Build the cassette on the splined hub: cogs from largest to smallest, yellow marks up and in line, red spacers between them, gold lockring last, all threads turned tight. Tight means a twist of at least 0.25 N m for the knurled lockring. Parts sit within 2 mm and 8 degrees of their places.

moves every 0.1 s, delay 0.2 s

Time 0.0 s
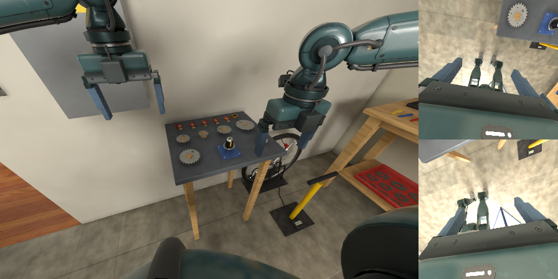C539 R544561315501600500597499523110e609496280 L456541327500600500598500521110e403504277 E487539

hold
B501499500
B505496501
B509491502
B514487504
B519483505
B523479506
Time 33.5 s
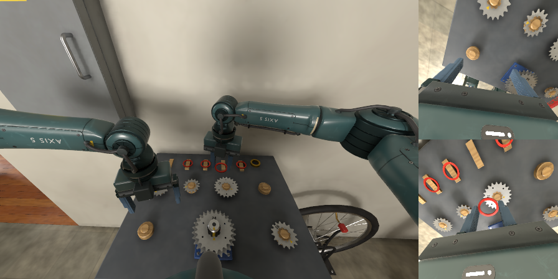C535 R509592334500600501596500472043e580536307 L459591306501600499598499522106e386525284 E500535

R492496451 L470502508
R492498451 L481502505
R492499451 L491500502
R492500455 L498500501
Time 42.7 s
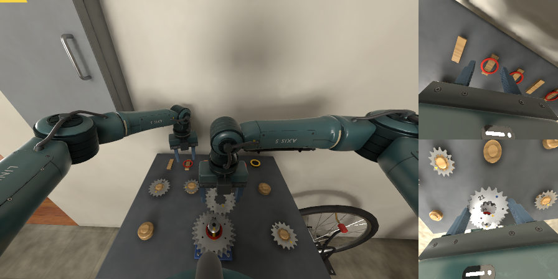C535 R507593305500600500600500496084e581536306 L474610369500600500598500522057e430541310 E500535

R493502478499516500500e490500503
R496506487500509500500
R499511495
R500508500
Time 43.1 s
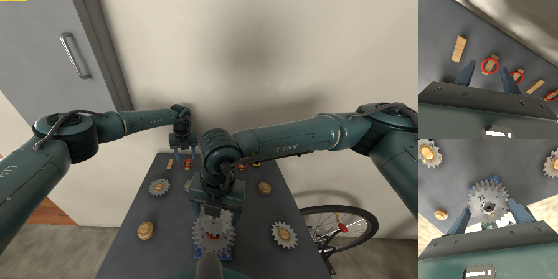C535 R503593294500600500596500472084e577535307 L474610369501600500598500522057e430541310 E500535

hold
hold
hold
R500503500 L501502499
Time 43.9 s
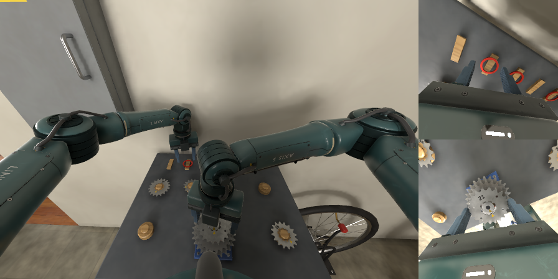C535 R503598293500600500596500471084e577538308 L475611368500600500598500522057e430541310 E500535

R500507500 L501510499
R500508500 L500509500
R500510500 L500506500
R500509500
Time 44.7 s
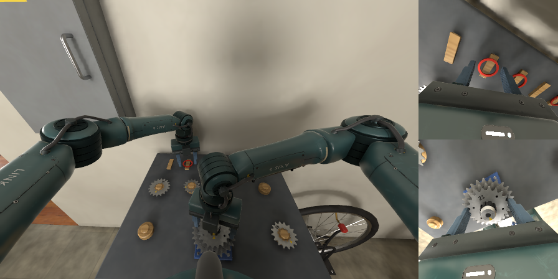C535 R503604293500600500596500471084e577541308 L476615368500600500598500522057e431543310 E500535

R500501500500500500510 L500500500500500500472
hold
hold
hold
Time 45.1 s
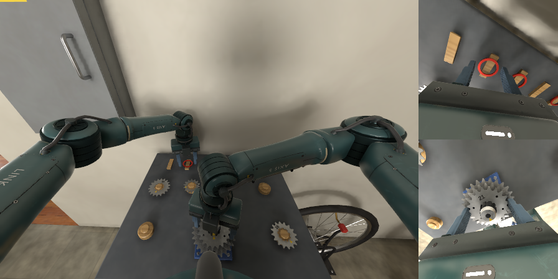C535 R503605294500600501596500471090e577542308 L476615368500600500598500522051e431543310 E500535

hold
hold
R500493500
R500483499
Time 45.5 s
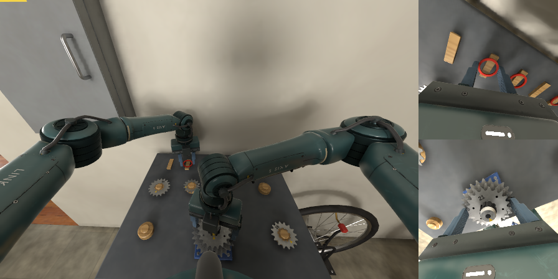C535 R503605293500600500596500471094e577542308 L476615368500600500598500522043e431543310 E500535

R503477507
R509477520
R515484533
R519492543
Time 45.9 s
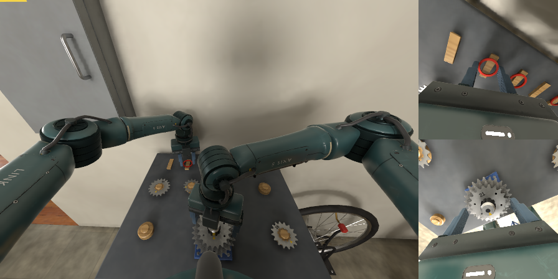C535 R504597296500600501596500471094e580537307 L476615368500600500598500522043e431543310 E500535

R521498548 L500495501
R522502550 L500484501
R523504550 L502474495
R523505549 L506468484
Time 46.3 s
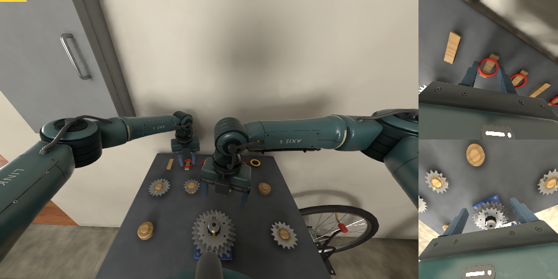C535 R512594314500600500596500471094e588537304 L476614368500600500598500522043e431542310 E500535

R522506549501499500500 L510468472e485473496
R522508549 L513472463
R522511548 L516479457
R521513547 L518484454
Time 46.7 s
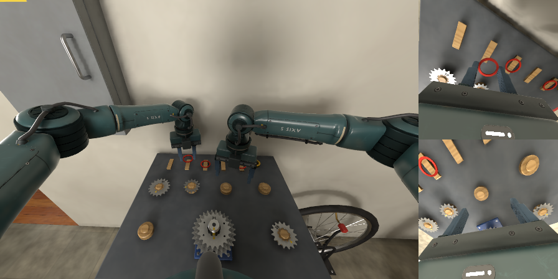C535 R522597336500600500596500472094e590540303 L479601359500600501598500522043e424532308 E500535

R520515546 L518487453
R519517542 L518489452
R515519535 L518491451
R510519525 L519493451
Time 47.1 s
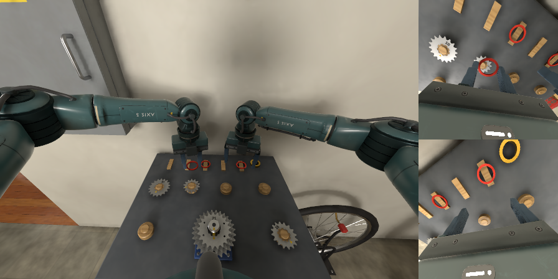C535 R531603356499600500596501472094e585543305 L486594340500600501598500522043e420526306 E500535

R505515515 L519495451e506489499
R502507506 L519496451e510489500
L518498451499500500500e513491501
L518499452e516492502
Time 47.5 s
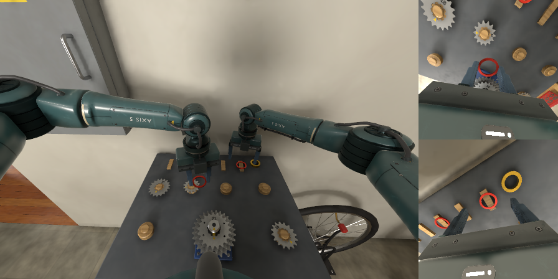C535 R535609365499600500596501472094e581546306 L494591319500600501598500522043e422521305 E500535

L516500456e519493502
L514500463
L510504475
L504509489
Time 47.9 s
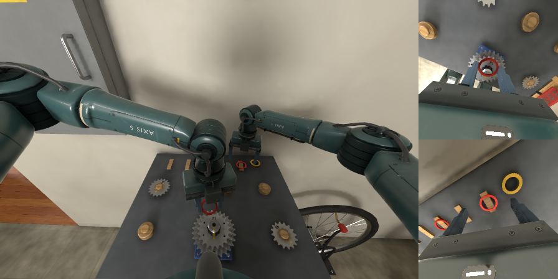C535 R535609365499600500596501472094e581546306 L501591299500600501598500522043e430518306 E500535

L500511498
L499510500
L500507500
hold
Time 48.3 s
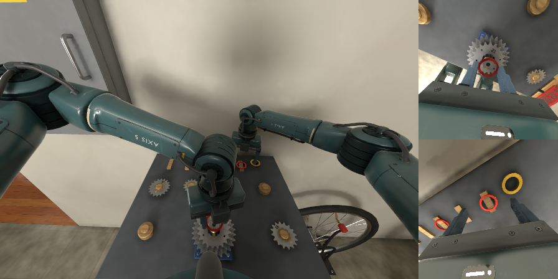C535 R535609365499600500596501472094e581546306 L503595294500600500598500522043e432520307 E500535

hold
hold
L500502500
L500505500
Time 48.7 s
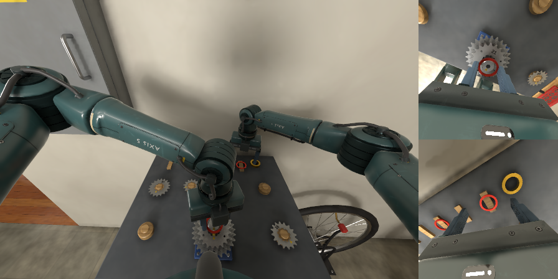C535 R535609365499600500596501472094e581546306 L503596294500600500598500522043e432520307 E500535

L500507500
L500507500
L500506500
L500506500
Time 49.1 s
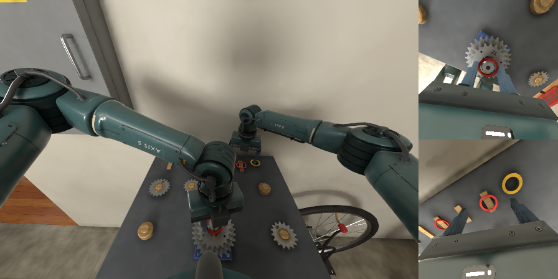C535 R535609365499600500596501472094e581546306 L503598294500600500598500522043e432521308 E500535

L500508500
L500509499
L500508500
L500506500
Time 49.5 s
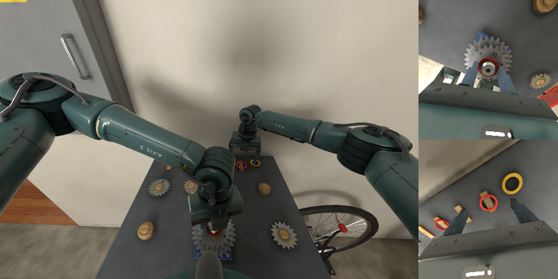C535 R535609365499600500596501472094e581546306 L503601294500600500598500522043e433523308 E500535

L500503500
hold
hold
L500499500500500500540
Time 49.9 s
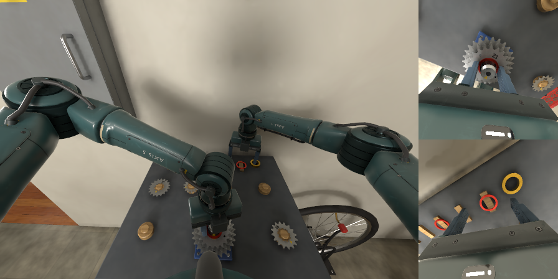C535 R535609365499600500596501472094e581546306 L503603294500600500598500522043e433524308 E500535

L500499500500500500540
L500499500500500500540
L500498500500500500534
L500490500500501500500
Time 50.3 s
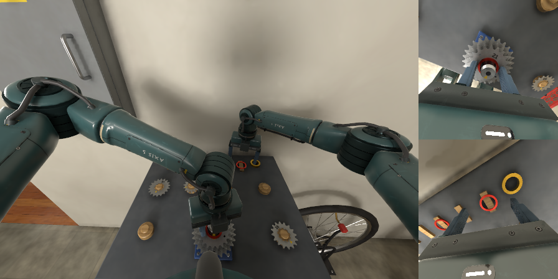C535 R535609365499600500596501472094e581546306 L503603294500600500598500522059e433524308 E500535

L498482502500503500500
L489480509500504500500
L478484518500505500500
L469490526500505500500
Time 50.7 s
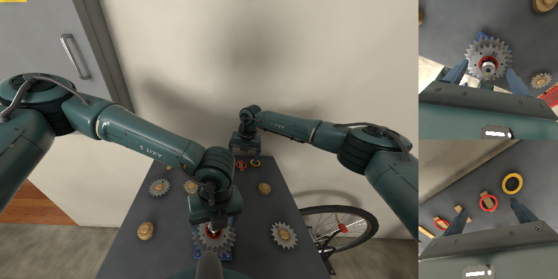C535 R535609365499600500596501472094e581546306 L502598295500600500598500519088e430521307 E500535

L464497530499504500500e461501489
L461502531500504500500e462503487
L461504531500505500500
L461506532500505500500
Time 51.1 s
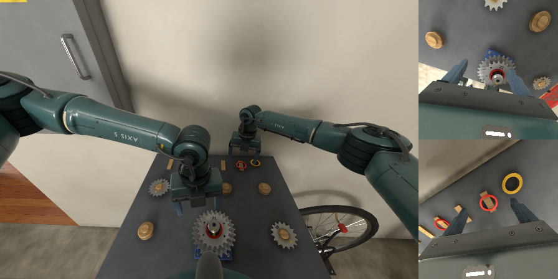C535 R535609365499600500596501472094e581546306 L488594306500600500599500512088e413522303 E500535

L462508532500505500500
L462510531501505501500
L462511530501504501500
L465514528500504501500
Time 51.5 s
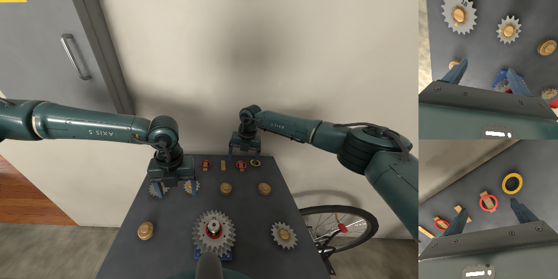C535 R535609365499600500596501472094e581546306 L472597320501600499600499505088e401526297 E500535

L469516525500505500500e490508494
L476517520501505500500
L484516513501504500500
L492510506
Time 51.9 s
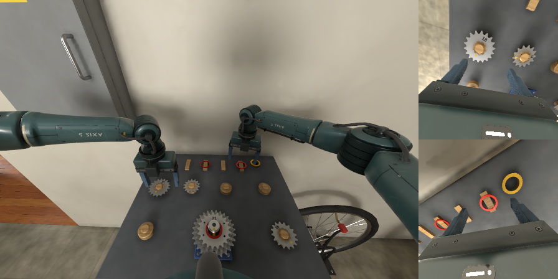C535 R535609365499600500596501472094e581546306 L457603332500600499600500498088e395530294 E500535

hold
hold
hold
hold
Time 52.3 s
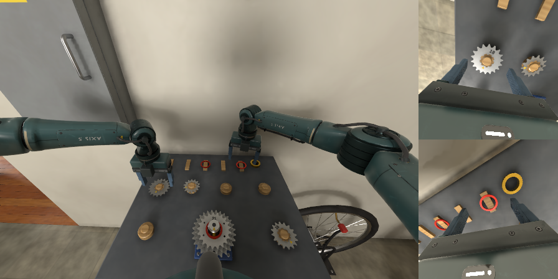C535 R535609365499600500596501472094e581546306 L454607334500600500600500495088e394531293 E500535

L499503502
L499506503
L498508503
L498508503
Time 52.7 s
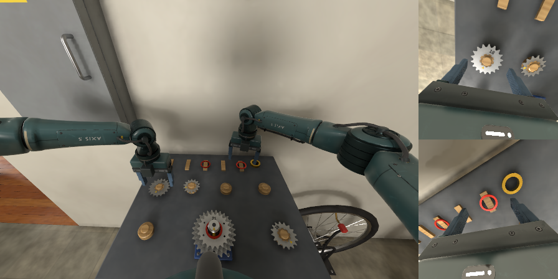C535 R535609365499600500596501472094e581546306 L454608335500600500600500495088e394532294 E500535

L499510502
L500511500
L500509499
L500506500
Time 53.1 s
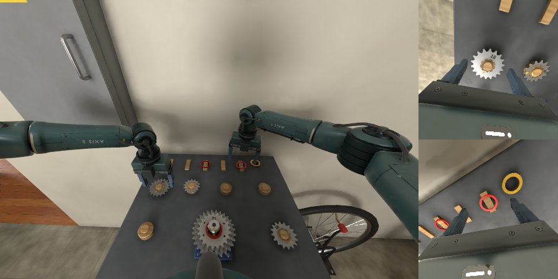C535 R535609365499600500596501472094e581546306 L453612336500600500600500495088e395534294 E500535

hold
hold
hold
L500500500500500500471
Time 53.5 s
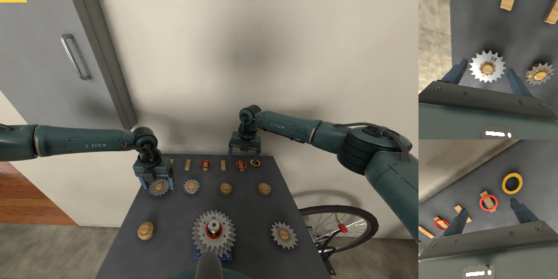C535 R535609365499600500596501472094e581546306 L453614336500600500600500495088e395535295 E500535

hold
hold
hold
hold
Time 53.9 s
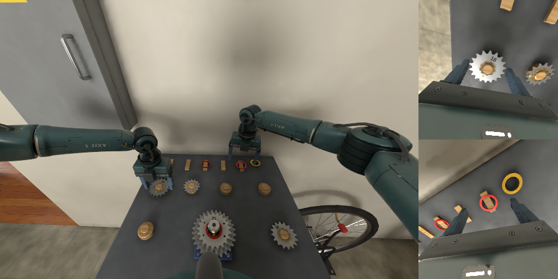C535 R535609365499600500596501472094e581546306 L453614336500600500600500495074e395535295 E500535

hold
L500494500
L500485500500498500500
L504476497500496500500
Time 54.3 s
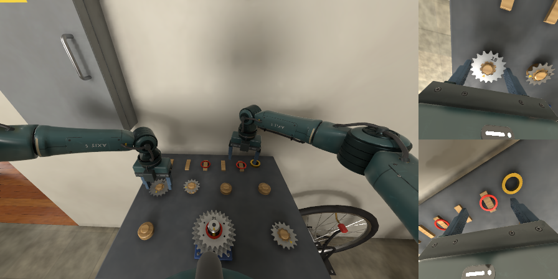C535 R535609365499600500596501472094e581546306 L453614335500600500600500495073e395535294 E500535

L512470490500496500500
L522470482500496500500
L530475476500495500500e511484505
L535481472499495500500e515485508
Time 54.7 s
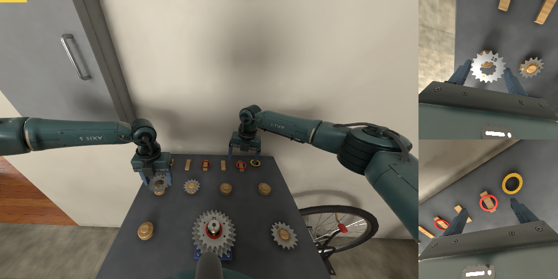C535 R535609365499600500596501472094e581546306 L457603333500600500600500500073e395529294 E500535

L536486470499496500500e519487510
L537490470500496500500e523489512
L538492470500495500500e526490513
L538494469499495500500e529491513
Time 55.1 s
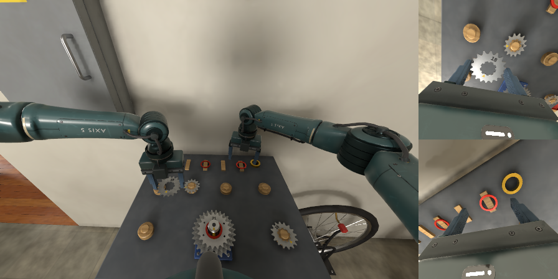C535 R535609365499600500596501472094e581546306 L472595320500600500600500507073e404523298 E500535

L538495469499495499500
L538496469500496499500
L538498469500496500500
L534500472500495500500
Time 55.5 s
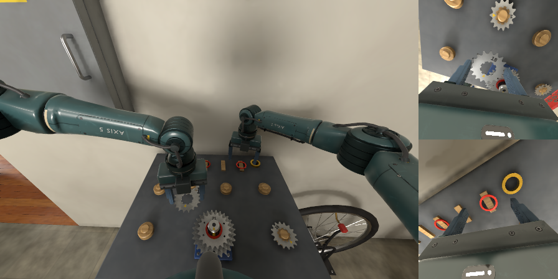C535 R535609365499600500596501472094e581546306 L488593307500600500599500515073e417520304 E500535

L529501477499496499500
L519504484499497499500
L508509493
L502510499
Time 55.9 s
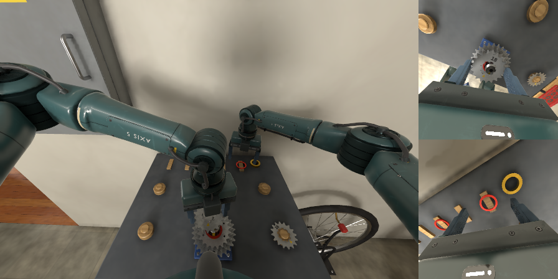C535 R535609365499600500596501472094e581546306 L502593296500600500598500520073e431519307 E500535

L500506500
hold
hold
hold
